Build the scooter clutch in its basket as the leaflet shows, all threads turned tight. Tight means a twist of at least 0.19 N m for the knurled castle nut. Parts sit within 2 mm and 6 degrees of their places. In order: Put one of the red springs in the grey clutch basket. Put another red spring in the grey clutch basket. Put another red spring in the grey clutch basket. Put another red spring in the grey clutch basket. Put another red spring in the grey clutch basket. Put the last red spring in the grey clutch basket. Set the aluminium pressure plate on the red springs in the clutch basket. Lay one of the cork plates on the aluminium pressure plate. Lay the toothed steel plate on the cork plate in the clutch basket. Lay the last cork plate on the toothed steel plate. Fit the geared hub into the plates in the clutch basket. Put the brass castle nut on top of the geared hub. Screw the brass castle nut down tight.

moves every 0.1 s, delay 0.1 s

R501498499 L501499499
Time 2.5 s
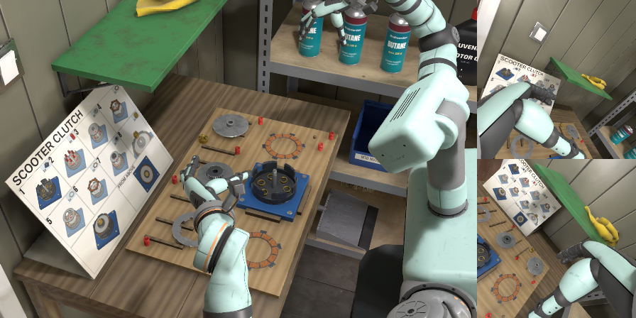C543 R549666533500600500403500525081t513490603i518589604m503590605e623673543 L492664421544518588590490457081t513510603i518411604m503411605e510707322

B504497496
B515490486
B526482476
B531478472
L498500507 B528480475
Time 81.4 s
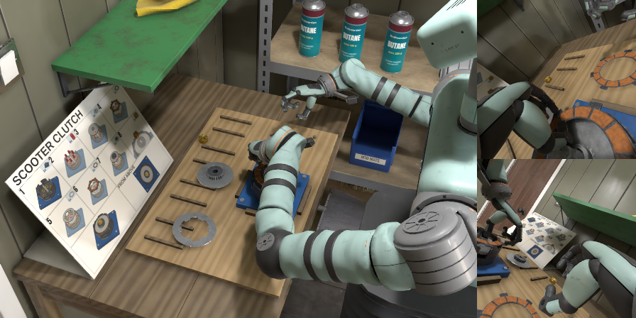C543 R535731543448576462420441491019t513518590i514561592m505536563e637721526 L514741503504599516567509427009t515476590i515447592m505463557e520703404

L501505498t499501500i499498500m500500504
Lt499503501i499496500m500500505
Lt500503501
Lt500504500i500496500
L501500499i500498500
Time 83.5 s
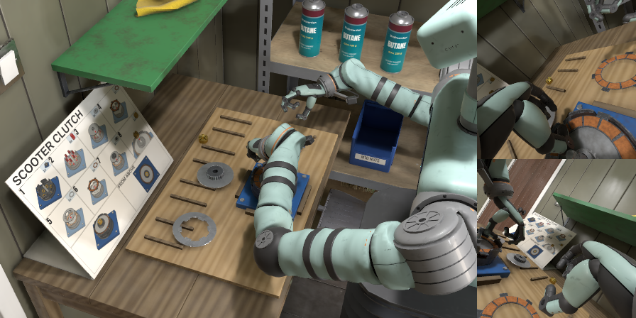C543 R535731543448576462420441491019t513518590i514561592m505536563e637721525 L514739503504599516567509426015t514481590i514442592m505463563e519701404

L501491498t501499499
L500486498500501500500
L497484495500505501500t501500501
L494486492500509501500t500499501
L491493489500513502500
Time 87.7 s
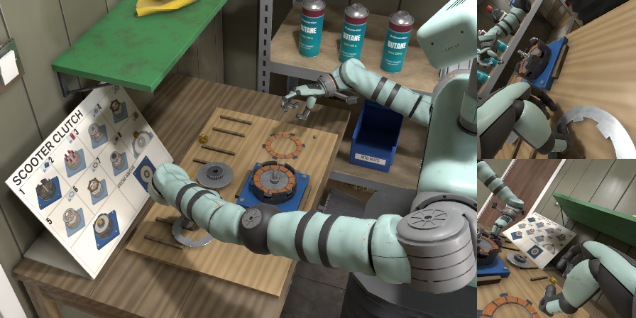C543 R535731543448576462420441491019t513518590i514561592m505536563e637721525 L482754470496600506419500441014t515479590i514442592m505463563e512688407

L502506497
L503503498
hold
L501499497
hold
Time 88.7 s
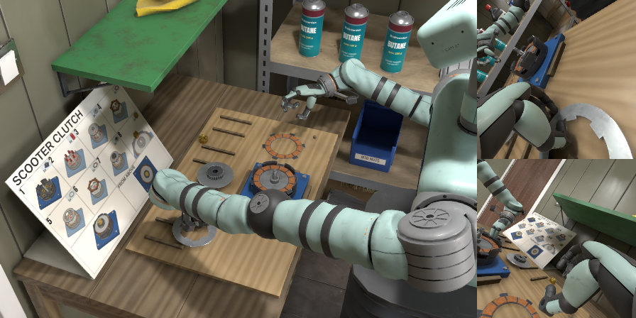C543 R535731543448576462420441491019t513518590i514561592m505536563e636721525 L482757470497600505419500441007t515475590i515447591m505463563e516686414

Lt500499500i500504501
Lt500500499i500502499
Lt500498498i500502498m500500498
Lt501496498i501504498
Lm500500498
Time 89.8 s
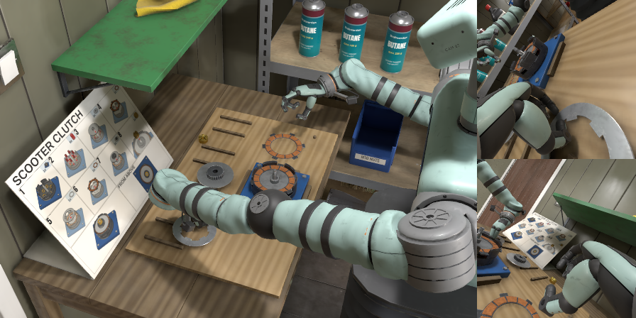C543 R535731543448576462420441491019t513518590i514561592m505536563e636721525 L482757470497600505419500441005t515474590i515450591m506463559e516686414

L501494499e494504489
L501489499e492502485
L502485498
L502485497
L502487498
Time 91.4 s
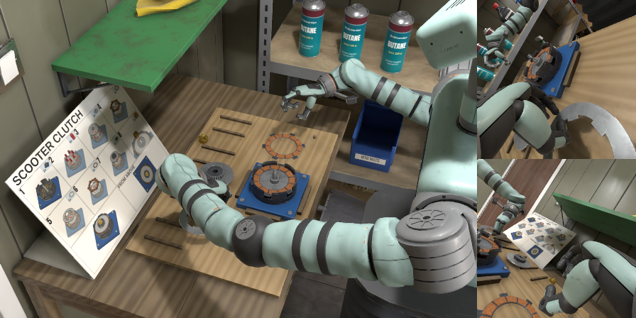C543 R535731543448576462420441491019t513518590i514561592m505536563e637721525 L488747474496600505423501436005t515474590i515450591m506463559e509689400

L539477529501487499500
L539477529501486499500e498492504
L539476530502486498500e499489508
L538477529502487498500
L538478529501487499500
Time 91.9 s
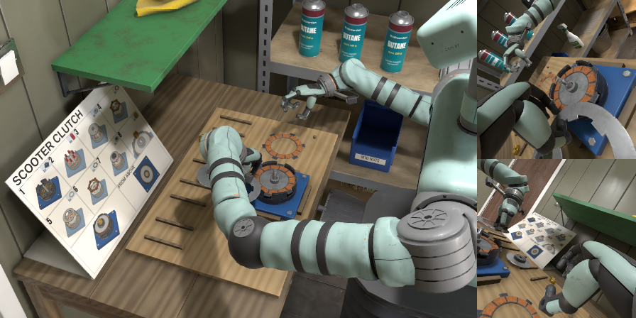C543 R535731543448576462420441491019t513518590i514561592m505536563e637721525 L508736491497600506442503419005t515474590i515450591m506463559e508687399

L535482527501488499500
L530490522501489499500
L520504513501493499500
L511516506501497500500
L504518501
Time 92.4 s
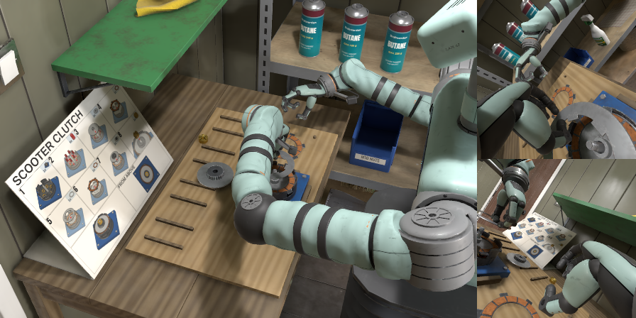C543 R535731543448576462420441491019t513518590i514561592m505536563e636721525 L525730504497600506459505409005t515474590i515450591m506463559e510683408

L501513499
L500506499500499500500
hold
hold
L501500498
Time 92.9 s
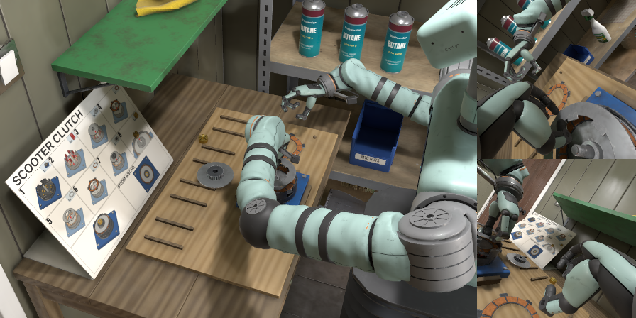C543 R535731543448576462420441491019t513518590i514561592m505536563e636721525 L526737505497600507461505408005t515474590i515450591m506463559e512687409

L501503498
L501505499
L501506499499501500500
L501507499
L501507499500500500500t499497499
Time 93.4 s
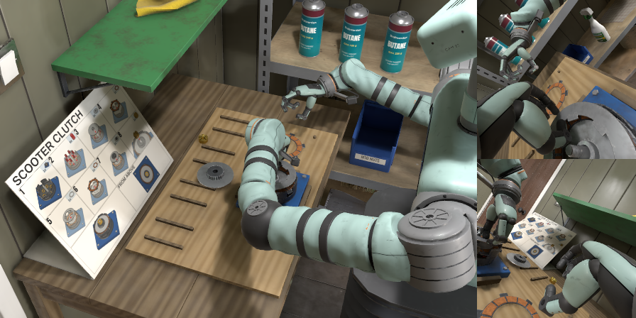C543 R535731543448576462420441491019t513518590i514561592m505536563e636721525 L526740505497600506460504408005t515474590i515450591m506463559e514689410

L500507498t500499500i500501500
L500505498t500501500i500499500
L501503498t501502500
Lt501503500i500498500
L500499498t500504500i499497500
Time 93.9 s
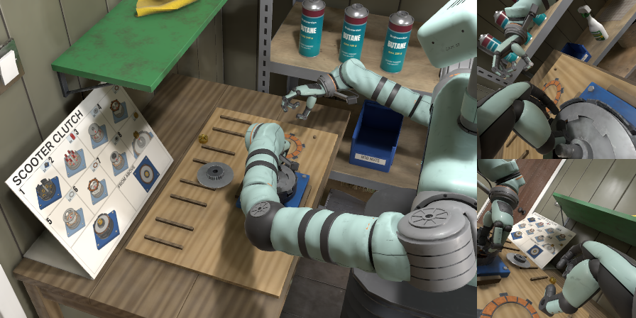C543 R535731543448576462420441491019t513518590i514561592m505536563e636721525 L526744505497600505460504408006t515475591i515449591m506463559e515690410

hold
Lt500504500i500498500
Lt501504500
Lt501505501
Lt501505501
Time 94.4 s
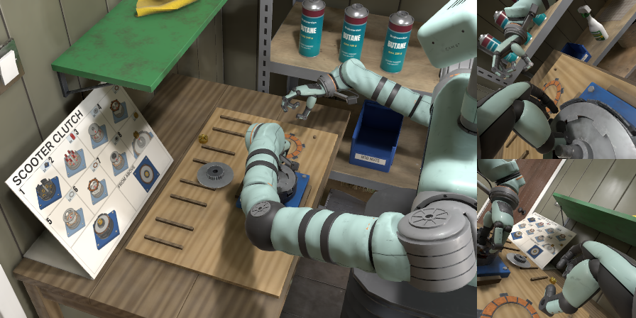C543 R535731543448576462420441491019t513518590i514561592m505536563e636721525 L526743505497600506460504408008t514476590i515446591m506463559e515690410

hold
hold
L501492497
L500484497501499500500t501508501i499495500m500500501
L498475493502497499500t500515501i498489500m500500502
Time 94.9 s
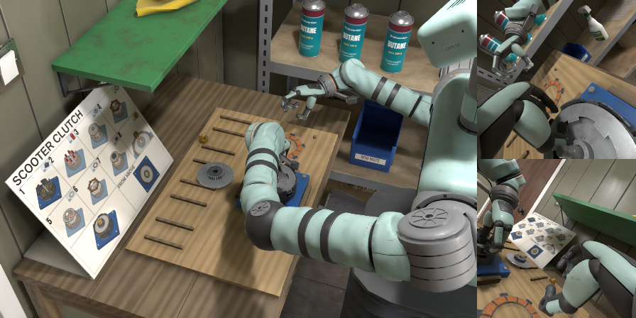C543 R535731543448576462420441491019t513518590i514561592m505536563e636721525 L526742505497600505460504408010t515478590i515446591m506463559e514689410

L495471486504495499500t499521501i498485501
L491479477507491498500t500525501i499488501m500500502
L489489471509487496500t499509500
L488495469510486496500t499498500i500497500
R500499500 L487498468510486496500t499493500
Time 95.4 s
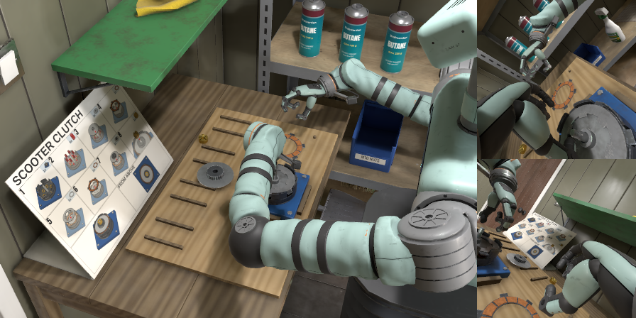C543 R535731542448576462420441491019t513518590i514561592m505536563e636721525 L522732496499599517476516404039t514499592i513431592m506464562e506690391

R499501500501501498500 L487498468510485496500
R497503498503502496500 L488498468510485496500
R493507496505503493500 L488499468510485496500
R489512495507504490500 L487499468510485496500
R487514495508504488500 L487499468510485496500
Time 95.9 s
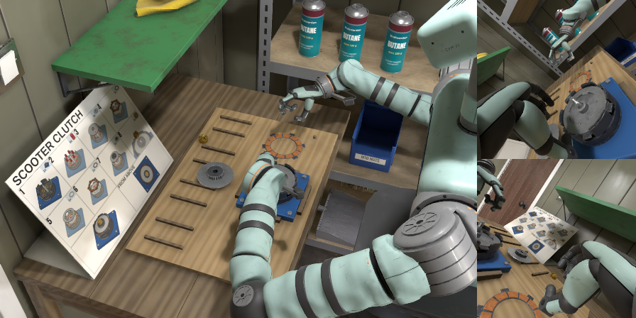C543 R532734542453582468415448491019t513518590i514561592m505536563e635720527 L515731479499594535506535407033t513492592i513430592m506463562e511703366

R486514495508504488500 L487499468510485496500
R486514496508505488500 L487499469510485496500
R487514496508505487500 L487499469510485496500
R487514496509505487500 L488499469511485496500
R487514495509505488500 L488500469511485497500
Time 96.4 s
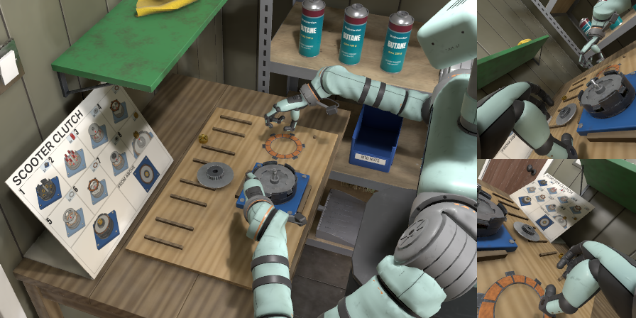C543 R525744541473595484404471493019t513518590i514561592m505536563e627718532 L507731462494585552535551421033t513492592i513430592m506463562e528716347

R487514495508505488500 L488500469510486497500
R488513496508505489500 L489499472509487497500
R491509497506503492500 L492499480507489498500
R495505498504502495500 L496499487504493499500
R498502499 L498499494502497499500
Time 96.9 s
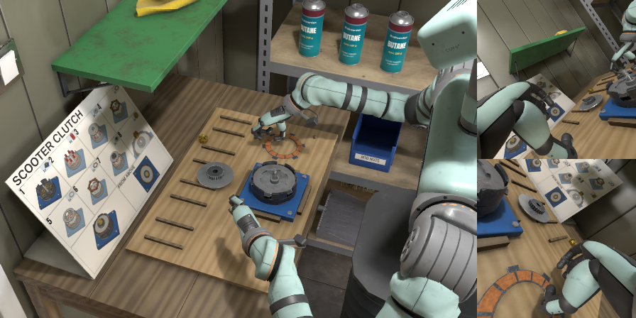C543 R519751539490599498401490498019t513518590i514561592m505536563e619718532 L501731449485577562553559439033t513492592i513430592m506463562e543722339

hold
R500498499500500500500
L501499499
R501499499 L501499499
R501502500
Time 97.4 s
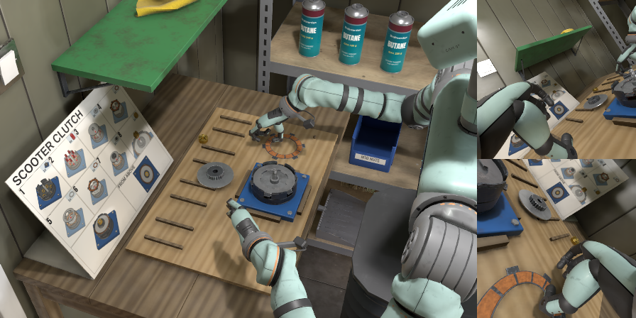C543 R518752539492600500400492499019t513518590i514561592m505536563e617719532 L500731448485576563555560442033t513492592i513430592m506463562e545723338

R501506500
R501509500
R501510500
R501507499
R501503499
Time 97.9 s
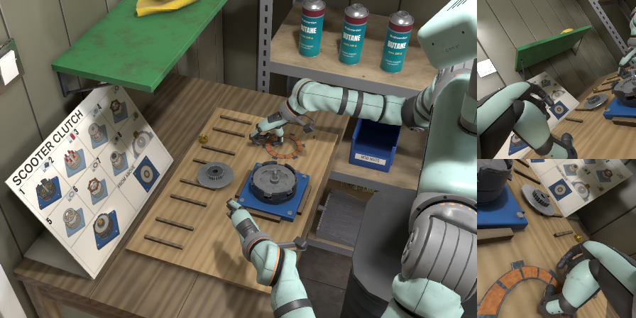C543 R519756539492600500400492498019t513518590i514561592m505536563e617720531 L501731448485576563555560442033t513492592i513430592m506463562e545723338

Rt501499501
hold
Rt501501502i500497500
Rt501504502i500495500
Rt501504501i500495500
Ri501495500
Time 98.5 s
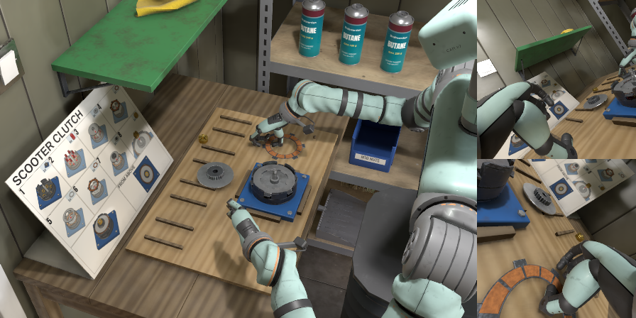C543 R519757539492600500400492498017t513519590i514559592m505536563e617720531 L501731448485576563555560442033t513492592i513430592m506463562e545723338

Ri501495500
Rt501502501i500495500
Ri500500499
Rt501502500i500496498m500500499
Rm500500498
